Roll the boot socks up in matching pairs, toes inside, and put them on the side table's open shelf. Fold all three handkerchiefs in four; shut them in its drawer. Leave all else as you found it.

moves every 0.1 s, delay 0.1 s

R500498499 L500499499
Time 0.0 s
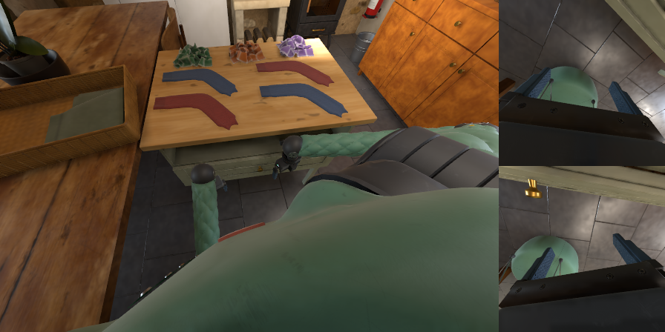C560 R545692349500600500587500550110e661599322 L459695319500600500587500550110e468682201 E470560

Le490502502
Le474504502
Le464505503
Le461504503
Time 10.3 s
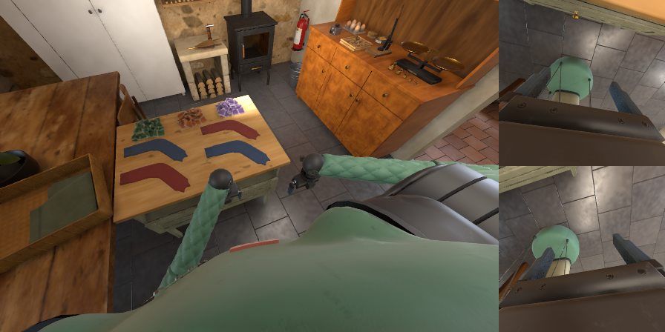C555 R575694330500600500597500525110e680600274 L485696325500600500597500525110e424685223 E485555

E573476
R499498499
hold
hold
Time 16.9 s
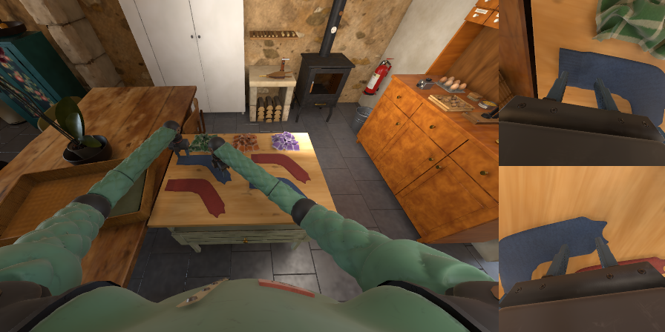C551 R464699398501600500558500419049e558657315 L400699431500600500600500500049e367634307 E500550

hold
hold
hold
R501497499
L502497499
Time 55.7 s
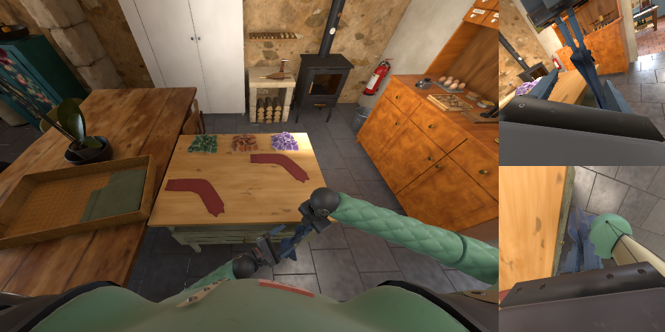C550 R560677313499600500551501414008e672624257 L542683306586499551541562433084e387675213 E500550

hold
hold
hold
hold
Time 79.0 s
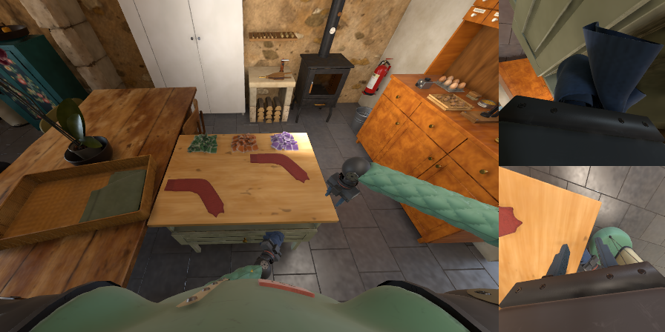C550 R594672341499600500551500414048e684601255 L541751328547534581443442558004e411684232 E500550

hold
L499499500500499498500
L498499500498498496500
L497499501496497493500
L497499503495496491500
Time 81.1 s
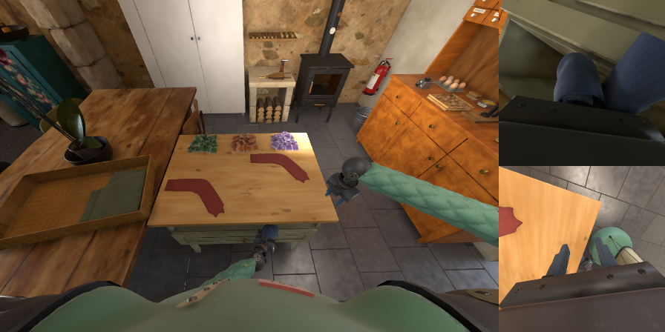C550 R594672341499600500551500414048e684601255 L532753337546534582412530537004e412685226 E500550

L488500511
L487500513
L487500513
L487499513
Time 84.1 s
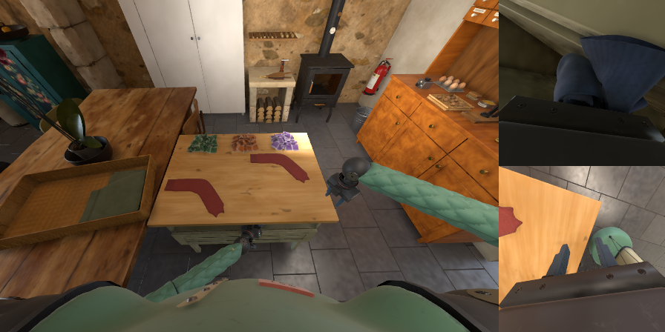C550 R594672341499600500551500414048e684601255 L516754355546534582413532536004e403682235 E500550

L495499503
L495499503
L495499503
L494499503
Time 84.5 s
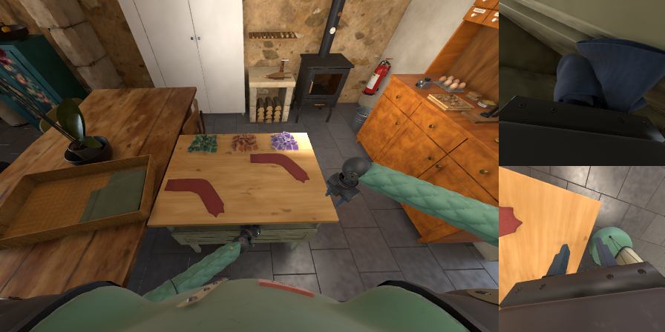C550 R594672341499600500551500414048e684601255 L514754356546534582413532536004e402682236 E500550

L494499503
L495499503
L495499503
L495499503
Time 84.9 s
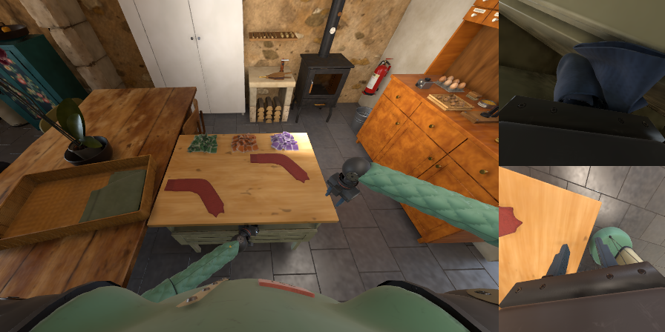C550 R594672341499600500551500414048e684601255 L512754358546534582413532536004e401682237 E500550

L495499503
L495499503
L495499503
L495499503
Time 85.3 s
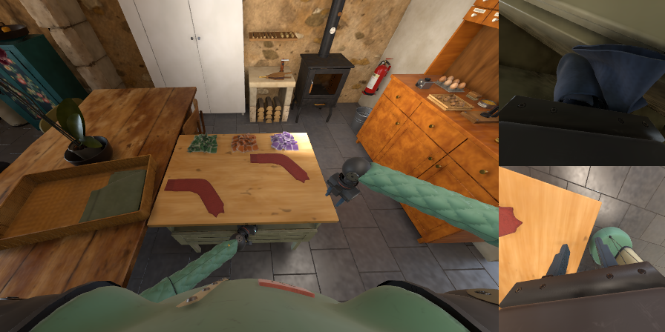C550 R594672341499600500551500414048e684601255 L510754360546534582413532536004e400681238 E500550

L495499503
L495499503
L495499503
L495499503
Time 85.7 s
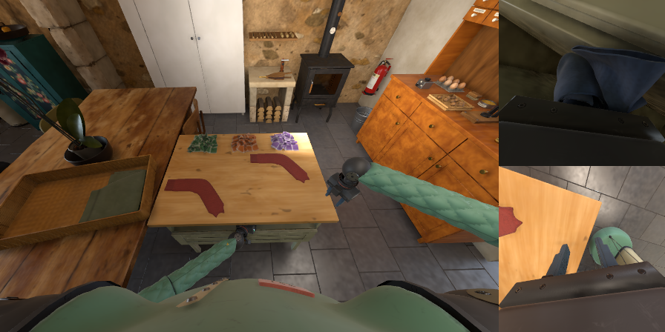C550 R594672341499600500551500414048e684601255 L508754361546534582413532536004e399681239 E500550

L494499503
L494499503
L495499503
L495499503
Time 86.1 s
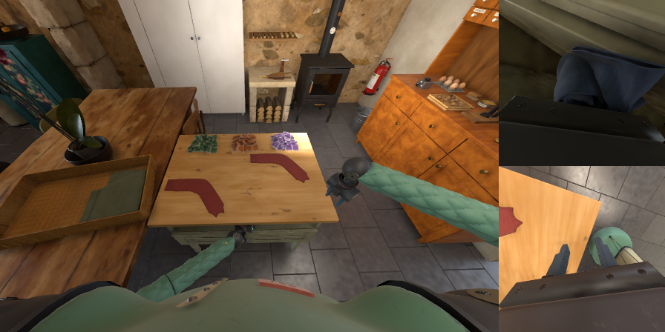C550 R594672341499600500551500414048e684601255 L506755363546534582413532536004e398681240 E500550

L494499502
L494499502
L495499503
L495499503
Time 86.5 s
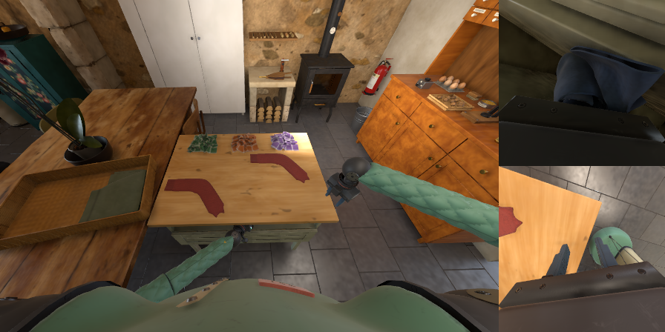C550 R594672341499600500551500414048e684601255 L504755364546534582413532536004e397680240 E500550

L495499502
L495499502
L495499503
L494500503
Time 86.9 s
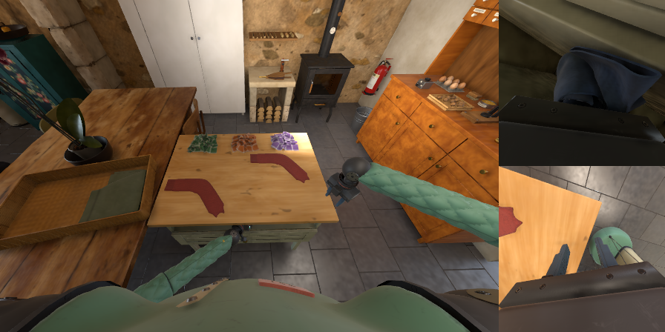C550 R594672341499600500551500414048e684601255 L502755365546534582413532536004e396680241 E500550

L494500502
L495499502
L495499503
L494500503500499500500
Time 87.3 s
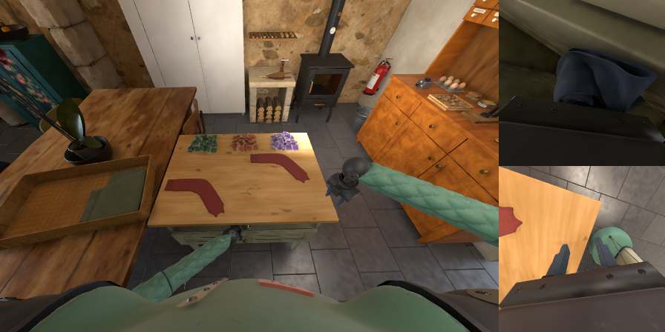C550 R594672341499600500551500414048e685601255 L500755367547534582413532536004e395680242 E500550

L494500502
L495499502
L495499503
L494500503
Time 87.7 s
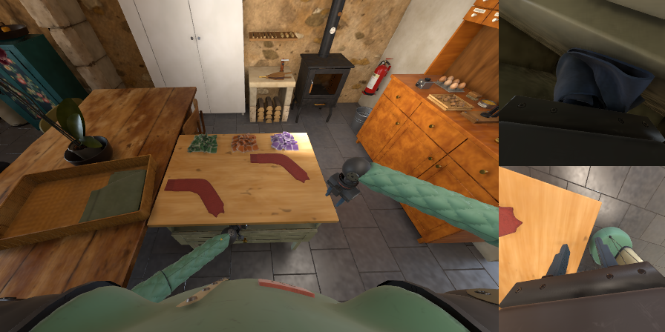C550 R594672341499600500551500414048e684601255 L498755368546534582412532536004e395679242 E500550

L494500502
L494499502
L494499502
L494500503
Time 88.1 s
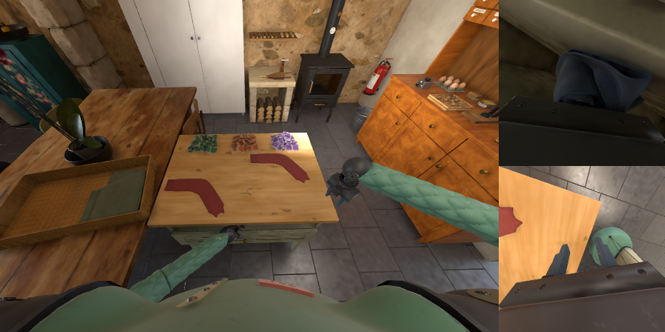C550 R594672341499600500551500414048e685601255 L496756369546534582412532536004e394679243 E500550

L495500503
L496499502
L497499500
L498499500
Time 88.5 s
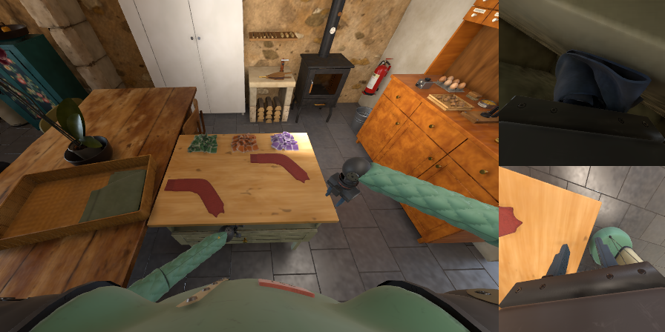C550 R594672341499600500551500414048e685601255 L494756371546534582412532536004e393679243 E500550

hold
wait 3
L499499500
L497499500
L496499501
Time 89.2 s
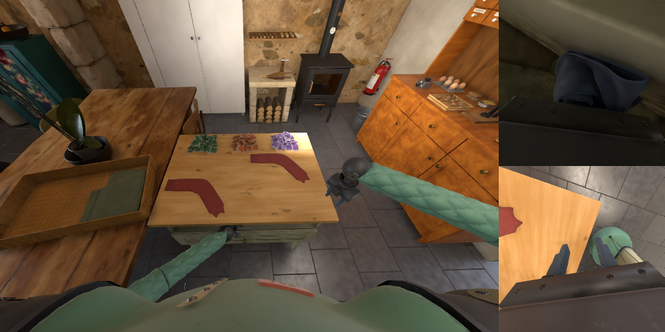C550 R594672341499600500551500414048e685601255 L494756371546534582412532536004e393679244 E500550

L496500501
L496501502
L495501502
L495500502
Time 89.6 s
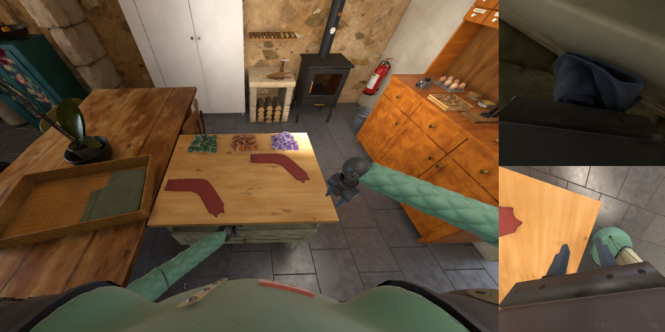C550 R594672341499600500551500414048e685601255 L492757372546534582412532536004e392678245 E500550

L495501502
L495501502
L494501502
L495500501
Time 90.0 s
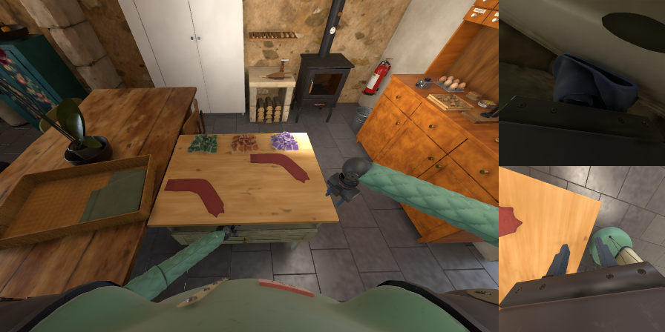C550 R594672341499600500551500414048e685601255 L490758373546534582412532536004e391678246 E500550

L495501501
L495501501
L495500501
L496500501
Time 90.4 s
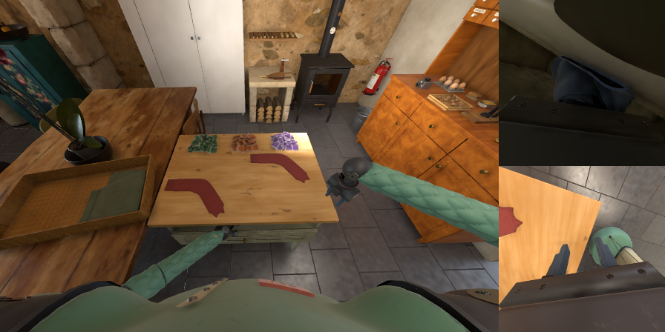C550 R594672341499600500551500414048e685601255 L488758374546534582412532536004e390677247 E500550

L497500501
L497500501
hold
hold
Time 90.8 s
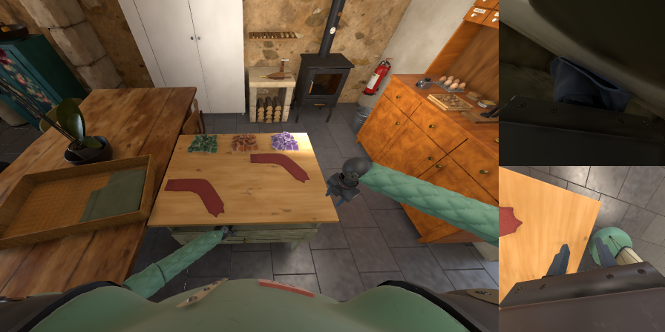C550 R594672341499600500551500414048e685601255 L487759374546534582412532536004e389677248 E500550

hold
L499499499500500500511
hold
hold
L500499500
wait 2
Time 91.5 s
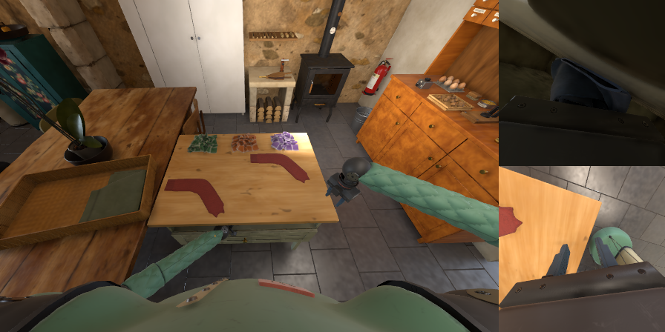C550 R594672341499600500551500414048e685601255 L487759374546534582412532536015e389677248 E500550

hold
hold
L499499499500500500494
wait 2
L500498500
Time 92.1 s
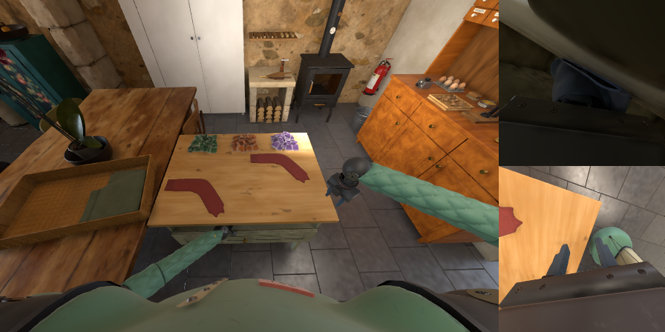C550 R594672341499600500551500414048e685601255 L487759374546534582412532536007e389677248 E500550

hold
hold
L499499499
L498499497500500500505
L497498495
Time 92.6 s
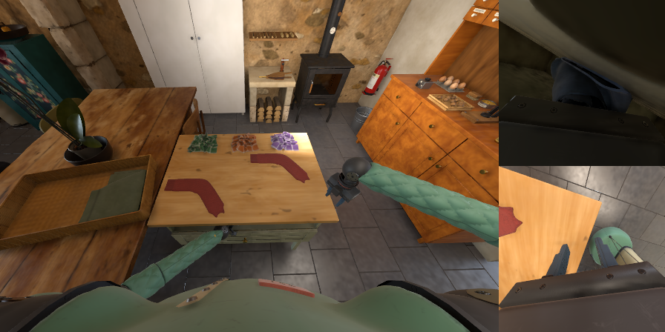C550 R594672340499600500551500414048e685600254 L487759374546534582412532536007e389677248 E500550

L496498493
L495498491501500499497
L495497490
L494497490500500500500
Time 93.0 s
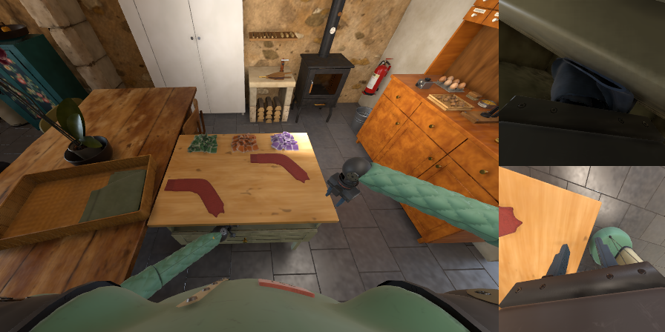C550 R594672340499600500551500414048e685600255 L485758371546533582412532536012e386676245 E500550

L493497489
L494497490
L494497491
L495498492
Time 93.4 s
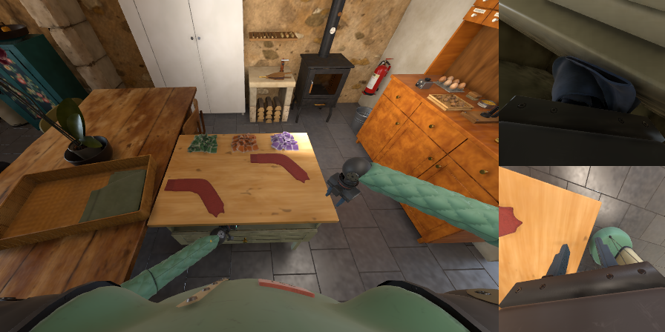C550 R594672341499600500551500414048e685600255 L483758367546534582412532536008e384675242 E500550

L496498493
L498498495
hold
hold
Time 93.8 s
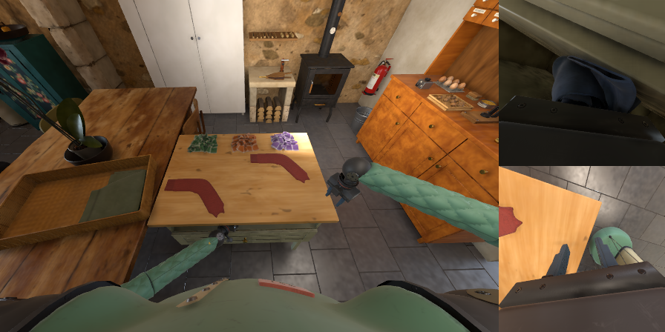C550 R594672341499600500551500414048e685601255 L482757365546534582412532536008e382674240 E500550

R497500496500501501503
R495501492500502503507
R491503486500504507500
R486506480500507511506
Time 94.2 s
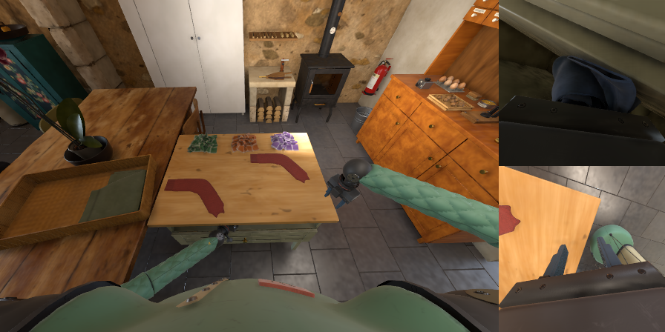C550 R592674337494600500548503412055e686599252 L482757365546534582412532536008e382674240 E500550

R483508474500509514500
R482508472500509516505e509480482
R480509471500510517500
R480508471500510517506
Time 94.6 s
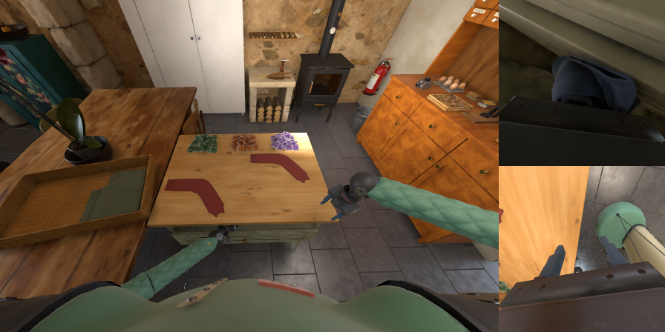C550 R586677328475597501536511407066e689593246 L482757365546534582412532536008e382674241 E500550

R480508470500510517500 L499499500
R480509471500510517506
R480510474500510517500
R480512476500510517505
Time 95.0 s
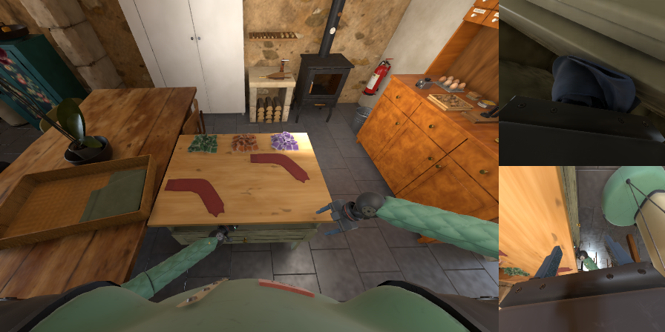C550 R576682315450586508516518403078e692583238 L482757365546534582412532536008e382674241 E500550

R479515480500510517500
R478518484500510517505
R477521489500509516500
R476524492500509516504
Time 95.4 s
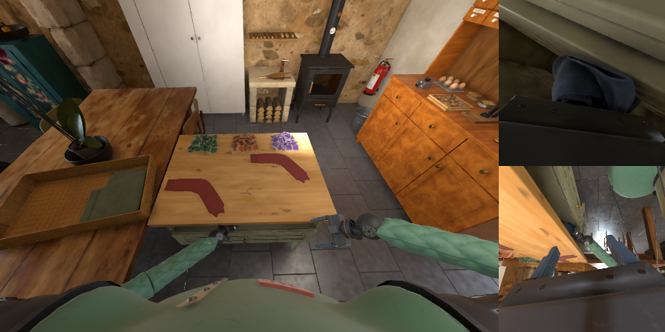C550 R567690309432571516497519402088e691588233 L482757365546534582412532536008e382674241 E500550

R476525494500510516500
R475526495500510517505
R475526495500510517500
R476526495500510516505e472556459
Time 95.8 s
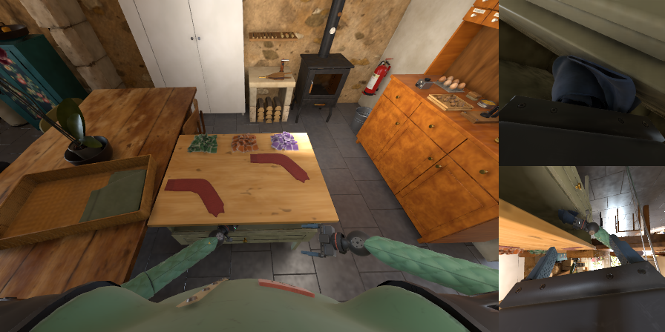C550 R558701307421555526480516403097e687601229 L482757365546534582412532536008e382674241 E500550

R478524495500510515500e466556453
R479523496500509514504
R479524497500509514500e451556447
R479524498500509515504e445554450
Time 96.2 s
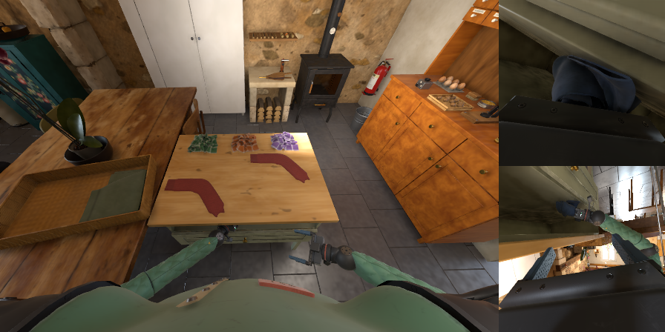C550 R549712306415537537464510407106e673624209 L482757365546534582412532536008e382674241 E500550

R479526499500507513500
R478529501501505512500
R478530505501502510500
R477532507501499507500
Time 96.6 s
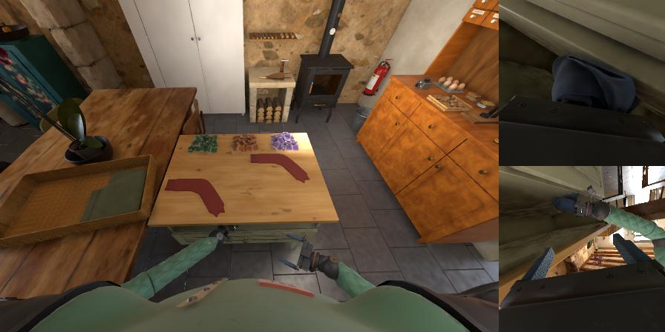C550 R539726307412518545455501411110e644650191 L482757366546534582412532536008e383675242 E500550

R477535510501497505500
R478536511501496503500
R480533510501495502500
R482528509501495502500e479521526
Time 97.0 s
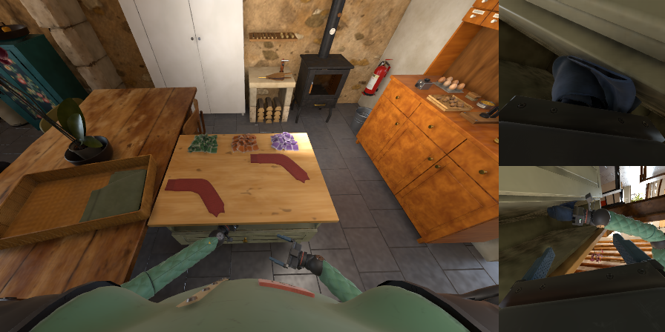C550 R530741311409511540459500409110e630663198 L482758366546534582412532536008e383675242 E500550

R486522507501496502500e484516522
R491514505
R495507502500499500500
hold
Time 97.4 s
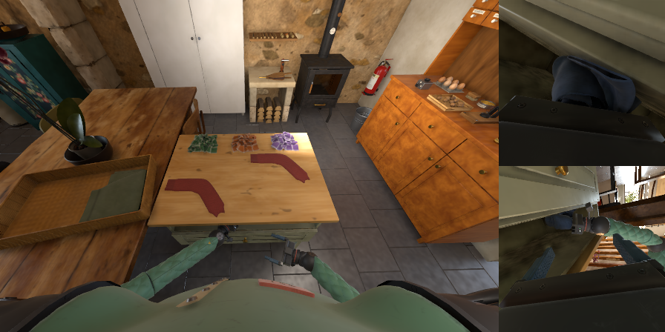C550 R526748313408509537463500407110e625668204 L482757365546534582412532536008e383675241 E500550

hold
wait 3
R501499500
hold
hold
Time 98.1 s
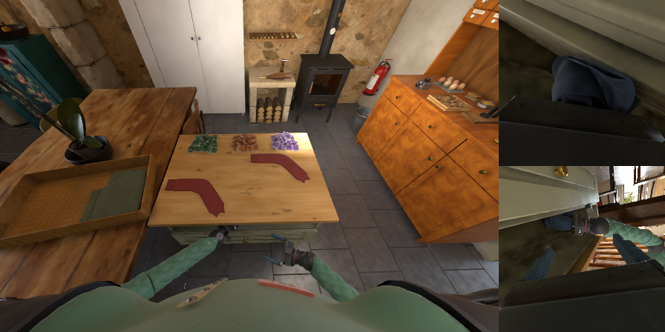C550 R526748314407509537463500407110e625668204 L482757366546534582412532536008e383675241 E500550

hold
R499499501
R497500504
R495500509500499500500
R493500514
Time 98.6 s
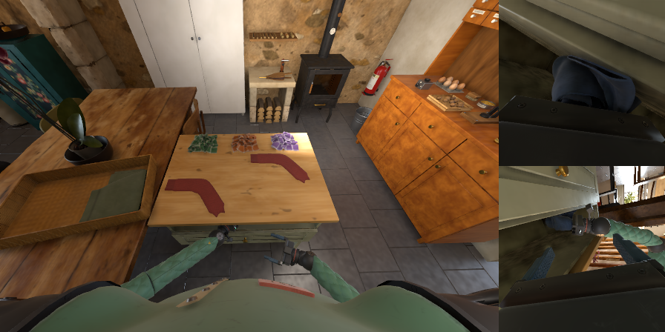C550 R526749315407509537463500407110e624669207 L482757366546534582412532536008e383675241 E500550

R492500517500499500500
R490500520
R490500521500499499500
R489500521
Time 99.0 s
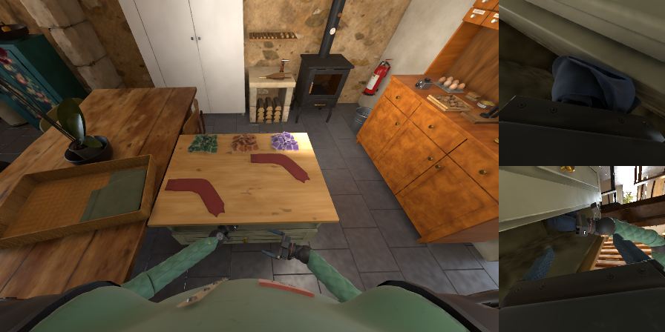C550 R523749322407509535464500407110e622671212 L482757366546534582412532536008e383675241 E500550

R489500520500499500500
R490500520500498500500
R490500521e493505526
R490501521500499500500e492504525
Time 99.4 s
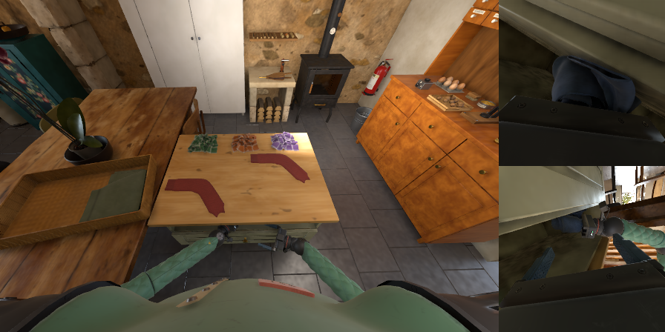C550 R518750332406509533467500406110e618675223 L482757365546534582412532536008e383674241 E500550

R489500521e490505523
R490500521500499500500
R490500521
R490501519500499499500
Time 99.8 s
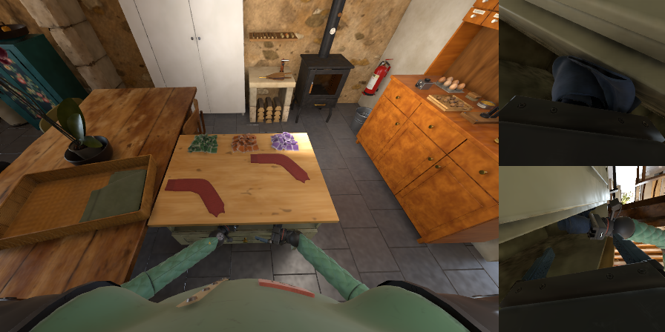C550 R514750340406509532468500405110e615676230 L482758365546534582412532536008e383675241 E500550

R490500517
R493499516500499500500
R495499511
R497499507
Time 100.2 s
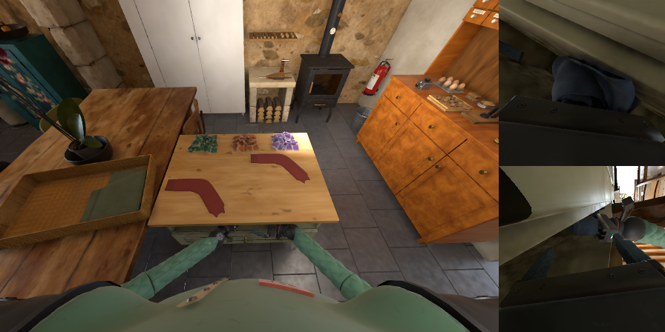C550 R510751349405509530469500405110e610678238 L482758365546534582412532536008e383675241 E500550

hold
hold
hold
R499499500 L500499500501501501500
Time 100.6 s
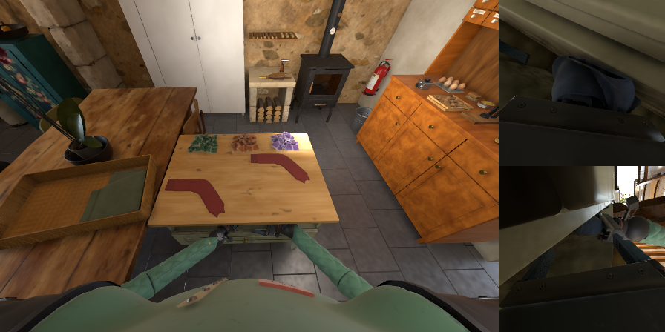C550 R509751350405509530469500405110e610678239 L482757365546534582412532536008e383674241 E500550

R499499501 L501499501501501502500
R498499503 L501498502502502504500
R497499504 L502499501504503507500
R496499506501499500500 L502499503505504509500
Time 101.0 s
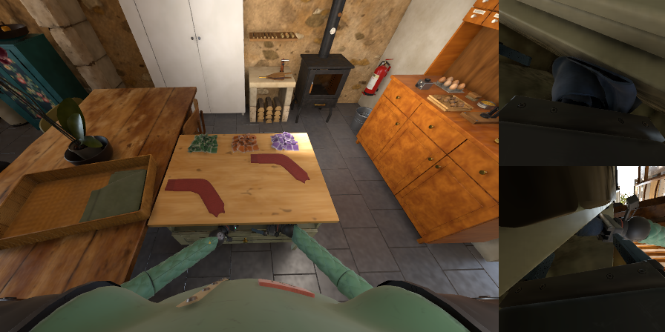C550 R508751351405509530469500405110e609678240 L483758366546534582412525540008e384675241 E500550

R495499507 L503499503506504510500
R495498507 L502498504506504510500e503501506
R495499507 L503499504506504510500e503501506
R496499507 L503499504506504511500e504502505
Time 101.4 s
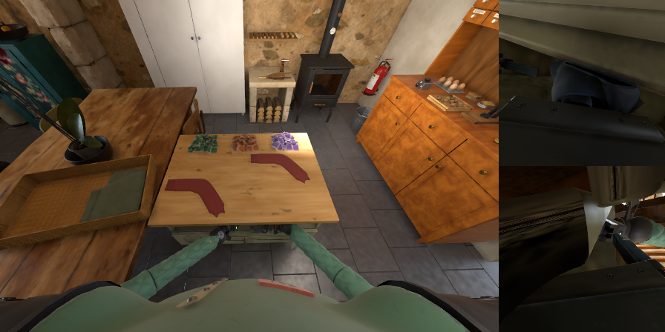C550 R507751354405509530470500405110e607679243 L484757367546534582412510546008e385675242 E500550

R495499507 L503499503506505511500e505502504
R495499507 L502498504506505511500
R495499507 L502499504505504510500
R495499507 L503499503505504509500
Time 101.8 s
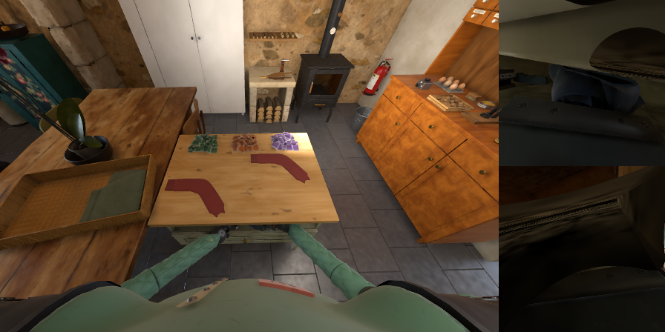C550 R504752358405509530470500405110e605679246 L485758370546534582415490552008e387676243 E500550

R494498507 L503499503505504509500
R493498506 L503499503504503507500
R492499506 L503499503503502505500
R491499506 L502498504502501504500
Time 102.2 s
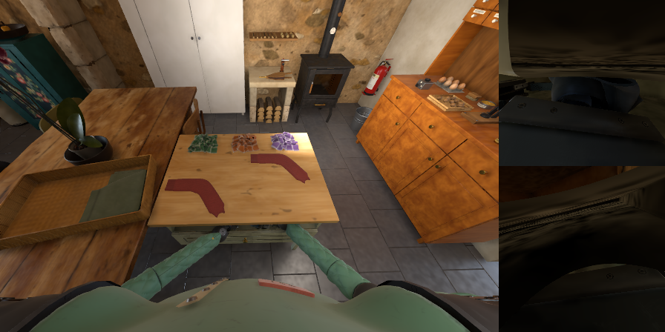C550 R501752361405509530470500405110e602680249 L486758371547534582420478555008e388676244 E500550

R490498507 L502499504501501502500
R491498505 L502499503
R492499504e495500509 L501499502
R495499502 L502499501e501500506
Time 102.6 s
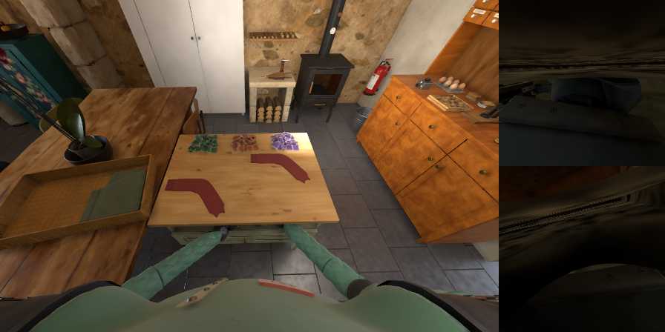C550 R498751363405509530470500405110e599680251 L487758372547534582420476556008e389677245 E500550

R497499501
R499499500
hold
hold
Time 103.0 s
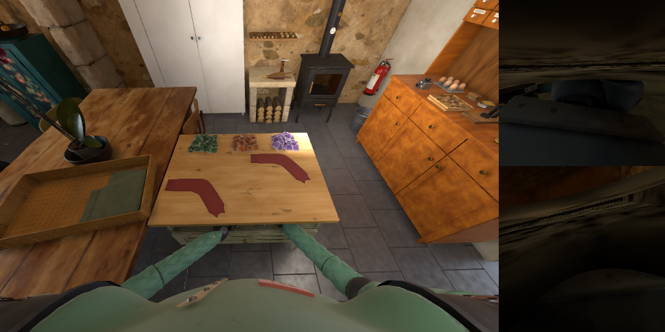C550 R497751364405509530470500405110e599680253 L487758373547534582420476556008e389677246 E500550

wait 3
L501498500
L502498500
hold
hold
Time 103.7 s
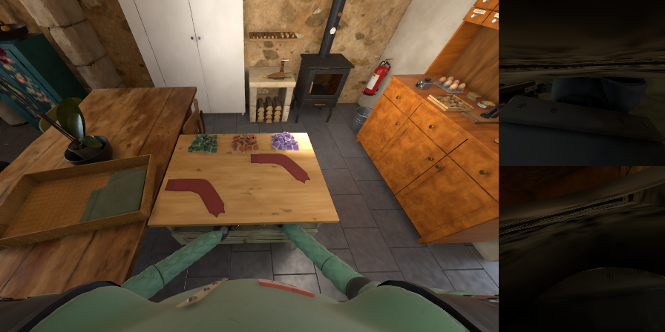C550 R497751364405509530470500405110e599680253 L488758373547534582420476556008e390677246 E500550

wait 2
R499498499 L500498499
R498498500 L499498498
R497499500
R496499500 L499499498
R495499500 L499499498501500501500
